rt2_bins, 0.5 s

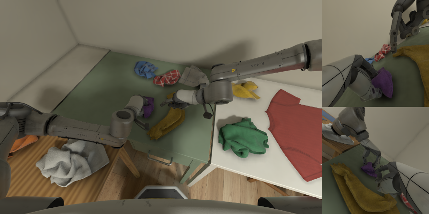R 520 -72 842, 10 22 -97, 42 88 24, 0, tips 27 86 102, 31 119 131, 5 43 70, -11 41 64. L 551 90 809, 38 -7 -92, -90 18 -39, 22, tips 15 -27 134, 25 -66 136, 7 -64 136, -11 -66 131. Base. Head 0 53. Camera 129 0 1390, 59 0 -80, 0 -100 0

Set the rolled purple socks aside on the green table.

0 128 128 128 128 128 128 255 128 128 128 128 128 128 128 128 128 128 128 128 133 127 129 125 115 128 253 128 128 128 128 136 127 127 135 128 128 134 128 128 128 128 128 128
